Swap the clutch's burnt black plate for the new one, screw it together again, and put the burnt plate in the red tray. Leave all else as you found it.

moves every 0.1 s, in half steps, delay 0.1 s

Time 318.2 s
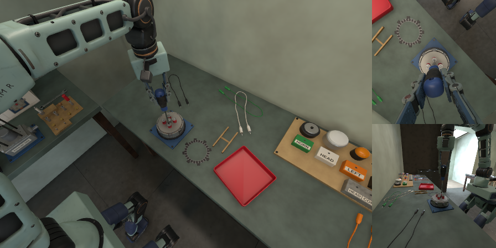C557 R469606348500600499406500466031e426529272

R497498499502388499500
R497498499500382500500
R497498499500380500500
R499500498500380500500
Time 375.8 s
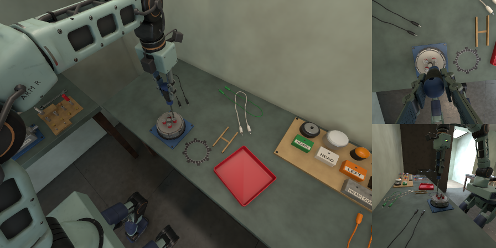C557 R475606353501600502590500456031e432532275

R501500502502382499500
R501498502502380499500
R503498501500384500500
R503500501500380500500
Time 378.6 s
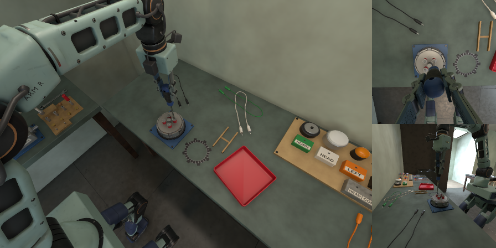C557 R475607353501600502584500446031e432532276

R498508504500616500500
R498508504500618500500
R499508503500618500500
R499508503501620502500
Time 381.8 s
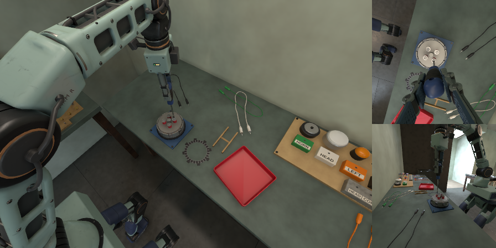C557 R475606354498600500501500600031e442535273

R500508500502456499500
R500516500
R500514500500498500500
hold
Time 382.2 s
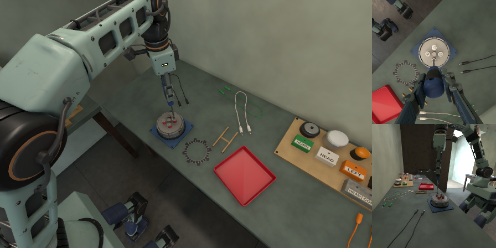C557 R475607354498600500464500593031e444536273

hold
R503506501498548501500
R502506499498596501500
R500506500500616500500
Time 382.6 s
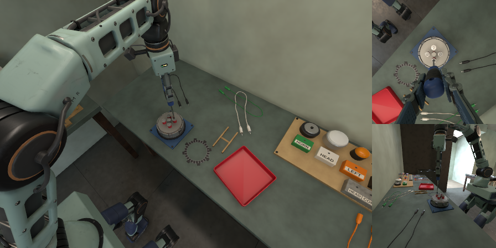C557 R475607354498600500477500597031e444536273

R497506499500616500500
R498506501500616500500
R498506501500618500500
R498506501500618500500
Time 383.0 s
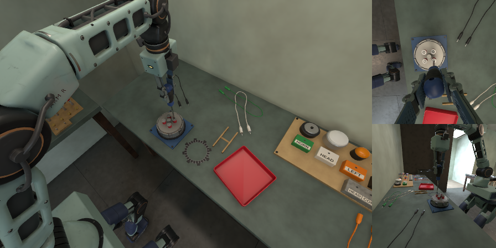C557 R475607353498600501549500587031e439534274

R498506501500616500500
R499506503500618500500
R498506501500618500500
R498506501500618500500
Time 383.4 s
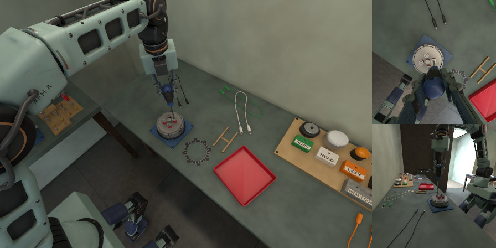C557 R475607353500600502600500508031e435532275

R498506501500618500500
R498506504500618500500
R498506504500618500500
R498506504500620500500
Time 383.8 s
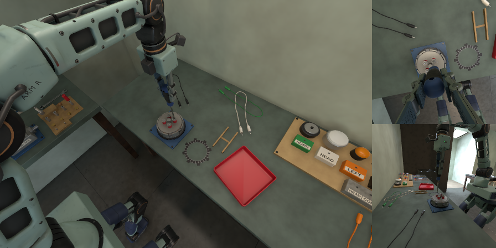C557 R475607353501600501571500430031e431532276

R499506503500618500500
R501506504500616500500
R501506504502618499500
R499506503501616497500
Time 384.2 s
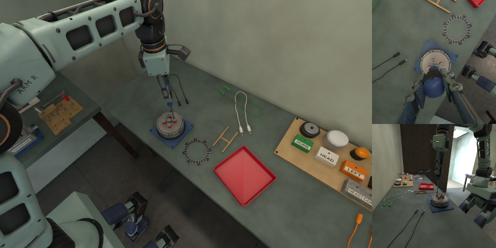C557 R475607353501600499492500400031e428532279

R501506504501616497500
R501506504502618499500
R502504503502610499500
R501496502502568499500
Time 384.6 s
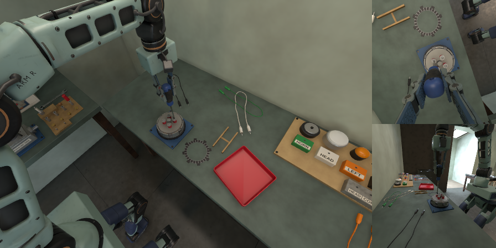C557 R475607354500600498419499442031e426533282

R499490503501516497500
R499488503502456499500
R499492498502408499500
R501498497500386500500
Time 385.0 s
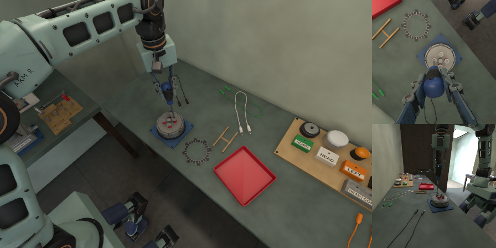C557 R474606354501600499411500455031e425533283

R499500498500380500500
R501500497501382502500
R501498497501382502500
R502498499500382500500
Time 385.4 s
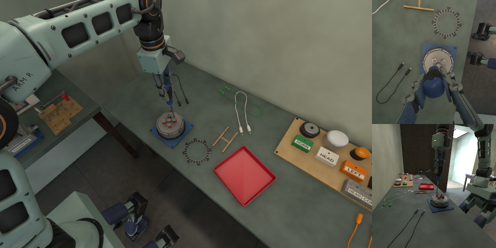C557 R475606354502600500478500402031e427532279

R502500499500382500500
R501500497500382500500
R501500497500380500500
R502500499500380500500e524502488
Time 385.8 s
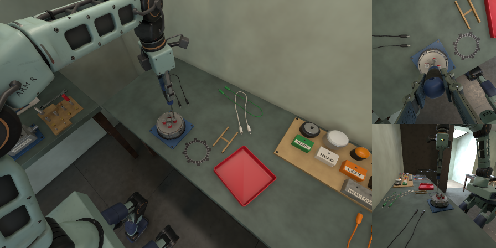C557 R475606353501600502562500422031e430531277

R503500501501382502500
R504498499501380502500
R501498502500380500500
R501498502502380499500
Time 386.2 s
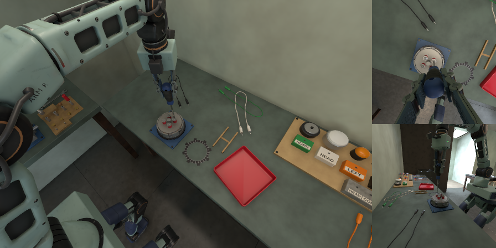C557 R475606353499600502600501500031e435532274

R501500502500382500500
R502500499500380500500
R501500502501380502500
R501498502503380501500
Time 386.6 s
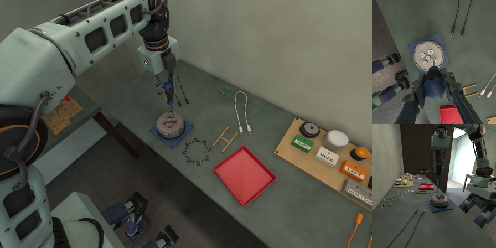C557 R475606353498600501562500578031e439534274

R501500502503382501500
R498500501500400500500
R498500501500424500500
R500508500500456500500
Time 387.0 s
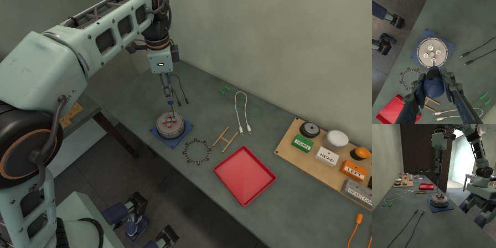C557 R475605354498600500483500599031e443535273

R500516500
R498514501
hold
hold
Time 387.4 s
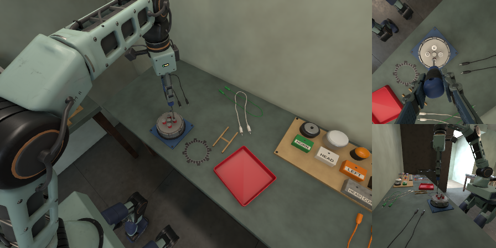C557 R475607354498600499464500593031e444536273

R502504499500548500500
R502506499500596500500
R500506500499616498500
R500506500499618498500
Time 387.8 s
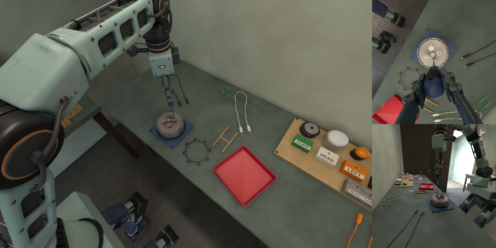C557 R475607354497600500497500600031e442535273

R500506500499616498500
R500506500500614500500
R501508502500596500500
R499508503500580500500
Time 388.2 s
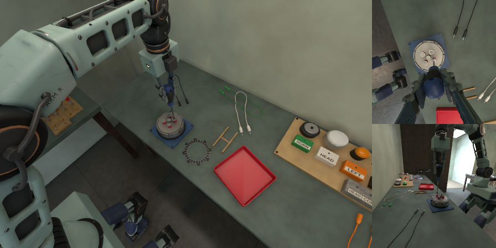C557 R475607353498600501573500568031e438533274

R499508503499568498500
R500508500501562497500
R500508500502558499500
R501508502500558500500
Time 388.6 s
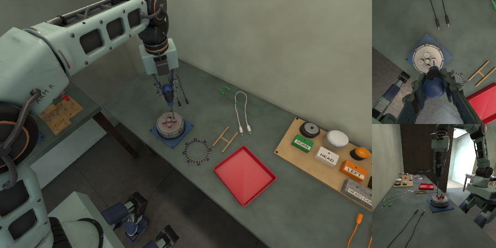C557 R475608353499600502598500521031e435532275

R501508502500560500500
R501508502500558500500
R500508500500544500500
R501508502500530500500
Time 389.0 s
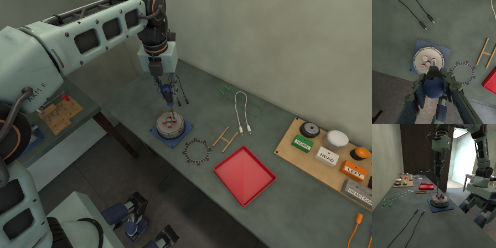C557 R475608353500600502598500481031e433532275

R501500502500488500500
hold
hold
hold
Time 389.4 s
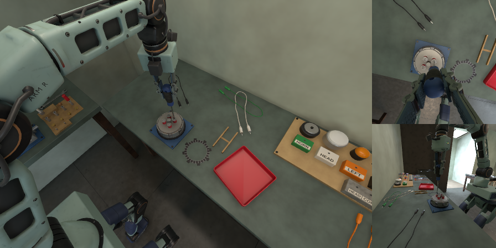C557 R475608353500600502598500480031e433532275

hold
R500488500
R505476497
R527474476497492495500
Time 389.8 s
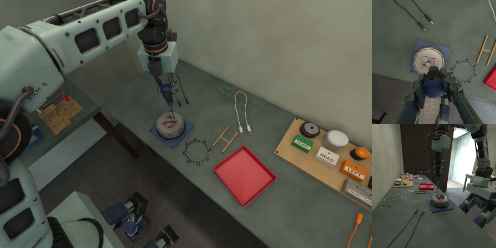C557 R475607353500600502598500480031e433532275

R553484453493484490500
R576500435488478486500
R590512423486476483500
R595518419484474484500
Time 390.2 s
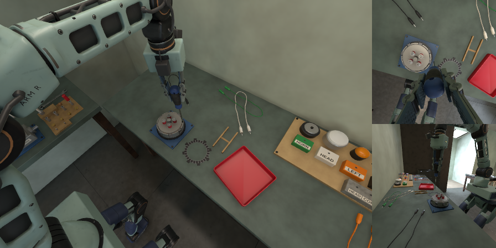C557 R483603346505600499599495488031e434531272

R597516418484474484500
R597518418481474484500
R595518417480474485500
R594518418481474487500
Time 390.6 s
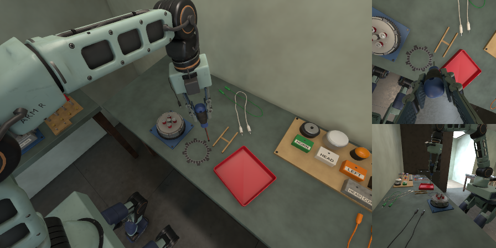C557 R506607326519597487598482511031e436530268

R595518417481474487500
R597516418478474486500
R595516419476476487500
R595516419476476487500
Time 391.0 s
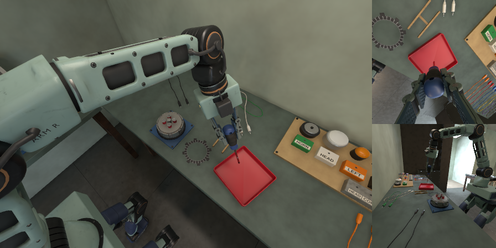C557 R526611308532592478591477534031e440531266

R595516419478476489500
R595516419478476489500
R597518418475478488500
R595518419473478489500
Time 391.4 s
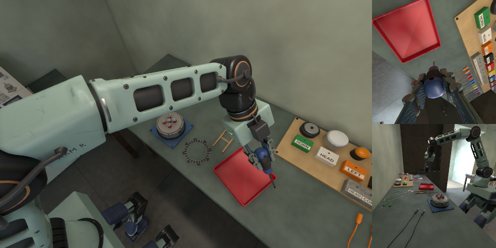C557 R547615290543585469582478554031e446534265

R595516419473478489500
R597516418473480489500
R595516419473480492500
R595522419473480492500
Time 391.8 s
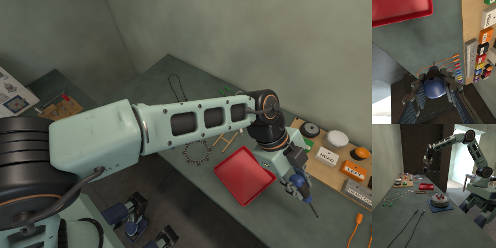C557 R567619271554574461571486569031e455539264

R590532426473482492500
R569558445478486493500
R546584465487492495500e542546512
R525584483492496496500
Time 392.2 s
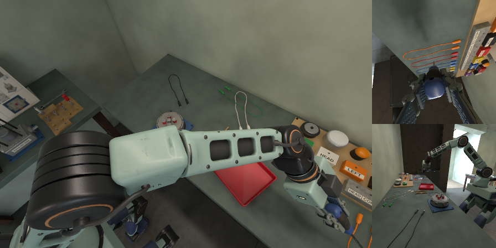C557 R586627255562564455561498580031e465547264

R507570495
R495558506
R489554508
R483556514
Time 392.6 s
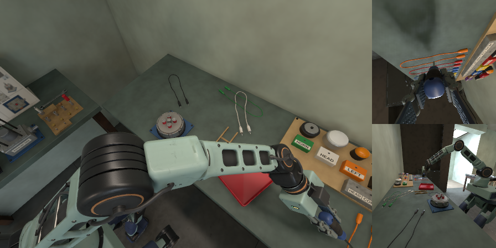C557 R588643253564562454559500581031e471555268

R477562519
R479566515
R485560510
R490548507
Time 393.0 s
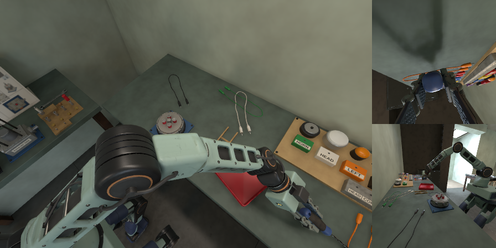C557 R584656256564561453559500581031e472559274

R495534503
R498518501
hold
hold
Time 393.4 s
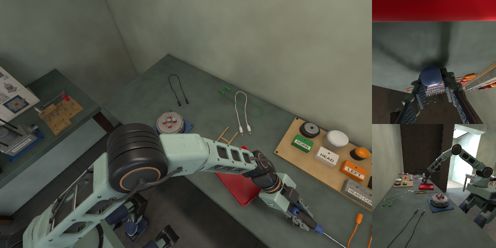C557 R583663257564561453559500581031e473563277

hold
R500500500500498500521
hold
hold
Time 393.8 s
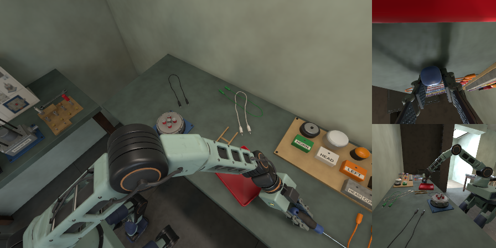C557 R583663257564561453559500581031e473563277

hold
hold
hold
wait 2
R492492506
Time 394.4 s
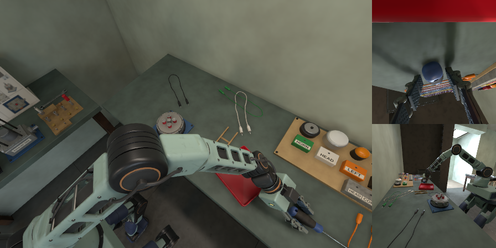C557 R583663257564561454559500581052e473563277

R484480511
R474460518
R464442525502500503540
R440442544502494513540
